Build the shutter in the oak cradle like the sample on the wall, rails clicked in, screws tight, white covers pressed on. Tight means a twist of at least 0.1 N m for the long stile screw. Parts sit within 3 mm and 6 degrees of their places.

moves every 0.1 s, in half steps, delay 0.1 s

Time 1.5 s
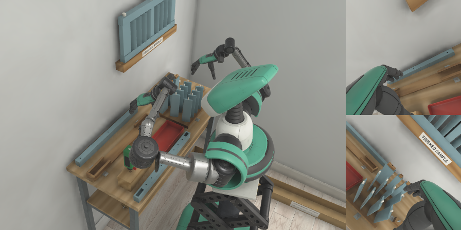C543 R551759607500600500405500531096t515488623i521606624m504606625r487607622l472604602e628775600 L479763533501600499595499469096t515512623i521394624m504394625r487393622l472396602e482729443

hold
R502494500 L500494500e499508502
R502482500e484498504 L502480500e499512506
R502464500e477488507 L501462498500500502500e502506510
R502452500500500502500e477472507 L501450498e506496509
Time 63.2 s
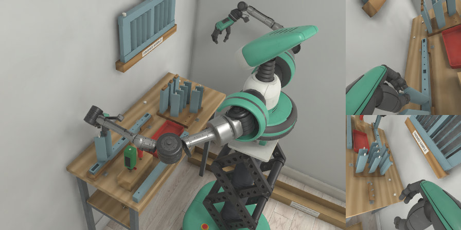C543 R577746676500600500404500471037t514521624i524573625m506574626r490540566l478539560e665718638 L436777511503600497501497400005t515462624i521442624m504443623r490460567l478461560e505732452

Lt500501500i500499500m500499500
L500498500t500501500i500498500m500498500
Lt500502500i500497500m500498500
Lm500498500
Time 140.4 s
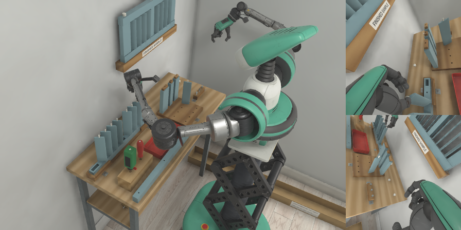C543 R576746676499600500404499471040t516509616i515585618m506543574r491540566l479539559e665715638 L469767566503600497505497400016t515469624i524438625m506438625r490460567l478461560e501729468

L581486565500506500500e494490536
L589490572500506502500
L589494574502506501500
L589498574502508500500
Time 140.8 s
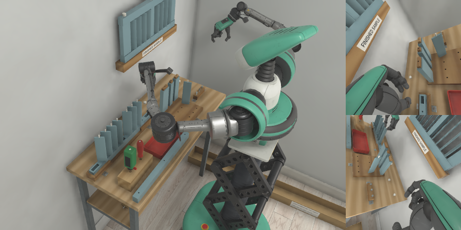C543 R576746676499600500404499471040t516509616i515585618m506543574r491540566l479539559e665715638 L486764580502600497500497400017t515469624i524438625m506437625r490460567l478461560e500728475

L587502574502510500500
L588506576502514501500e505502565
L586512576502512501500e508500568
L585514574502510501500e512502569
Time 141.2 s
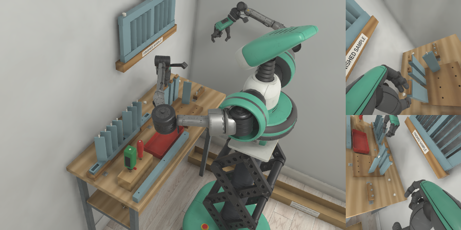C543 R576746676499600500404499471040t516509616i515585618m506543574r491540566l479539559e665715638 L504765595501600498492498400017t515469624i524438625m506437625r490460567l478461560e500729487

L585518574502508501500e517504574
L585520574502508500500
L581522573502506500500
L573524567502506501500
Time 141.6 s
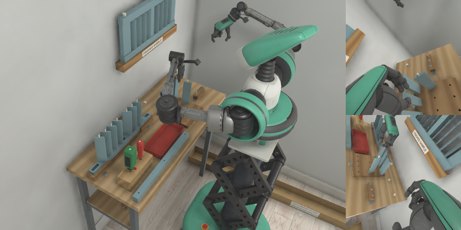C543 R576746676499600500404499471040t516509616i515585618m506543574r491540566l479539559e665715638 L522769611501600498486499401017t515469624i524438625m506437625r490460567l478461560e504729503

L555522549
L531518528502504500500
L512514509
L502510501
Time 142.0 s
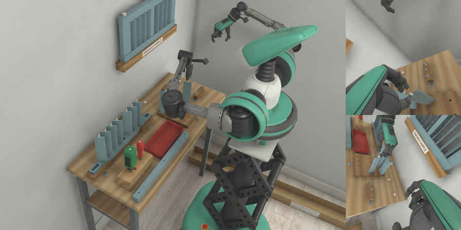C543 R576747677499600500404499471040t516509616i515585618m506543574r491540566l479539559e665715638 L532773620501600499483499402017t515469624i524438625m506437625r490460567l478461560e509731514

hold
hold
hold
L502512500500498502500
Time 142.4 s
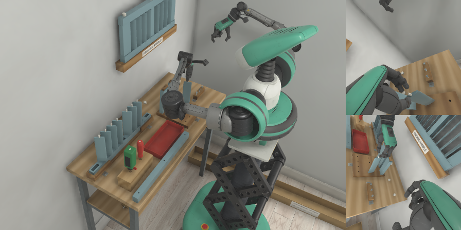C543 R576746676499600500404499471040t516509616i515585618m506543574r491540566l479539559e665715638 L532774620501600500483500402017t515469624i524438625m506437625r490460567l478461560e509732514

L504526499
L502534500
L500532500
L500530500
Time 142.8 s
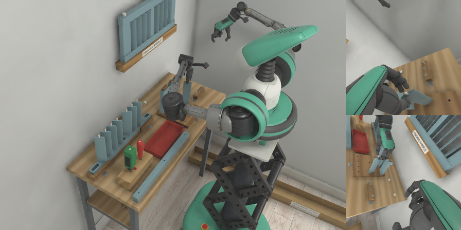C543 R576746676499600500404499471040t516509616i515585618m506543574r491540566l479539559e665715638 L532779620500600500483500401017t515469624i524438625m506437625r490460567l478461560e510734514

L502524500e500504500
L502514500
hold
hold
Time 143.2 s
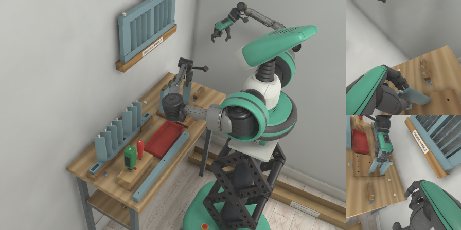C543 R576746676499600500404499471040t516509616i515585618m506543574r491540566l479539559e665715638 L533784620500600500483500401017t515469624i524438625m506437625r490460567l478461560e510735514

hold
Lt500495500i499504499m499504499
hold
Lt501494499i499504499m499504498
Lt501493499i499504499m499504499
Lt501493498m499504498
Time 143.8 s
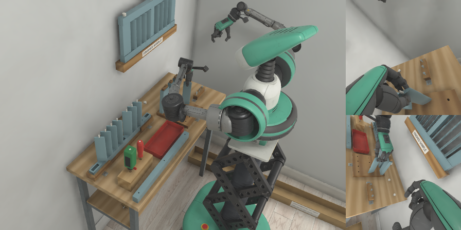C543 R576746676499600500404499471040t516509616i515585618m506543574r491540566l479539559e665715638 L533784620500600500483500401008t515464624i523441624m505441624r490460567l478461560e510735514

Lt501493498i499504499
L500500500t500492498m500504499
Lt500493498m500504498
hold
